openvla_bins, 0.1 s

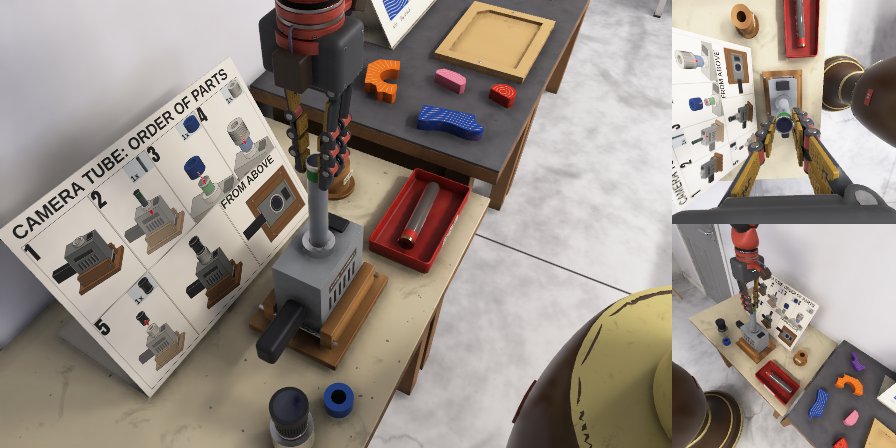R -23 -74 664, 1 66 75, 87 36 -32, 26. Camera 756, 0 -66 -75

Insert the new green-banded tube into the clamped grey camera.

128 134 135 128 128 128 31
